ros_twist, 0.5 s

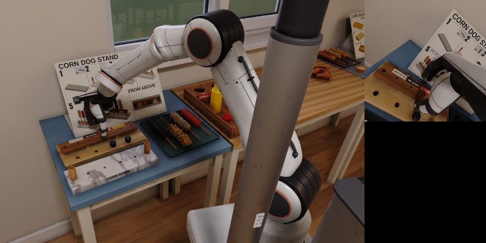R 642 420 81, 0 1 -100, 93 36 1, 72, tips 21 20 176, 34 113 178, 9 113 178, -14 57 94, -30 55 84. Base. Camera -327 345 749, 80 -21 -56, -23 -97 4

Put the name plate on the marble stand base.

twist: {linear: {x: 0.001, y: -0.001, z: -0.064}, angular: {x: -0.02, y: 0.00, z: 0.00}}
gripper: {position: 0.072}
thumb: {thumb_x: 0.000, thumb_y: 0.000, thumb_z: 0.000}
index: {index_x: 0.000, index_y: 0.000, index_z: 0.000}
middle: {middle_x: 0.000, middle_y: 0.000, middle_z: 0.000}
ring: {ring_x: 0.000, ring_y: 0.000, ring_z: 0.000}
little: {little_x: 0.000, little_y: 0.000, little_z: 0.000}
cmd_vel: {linear: {x: 0.000, y: 0.000}, angular: {z: 0.000}}
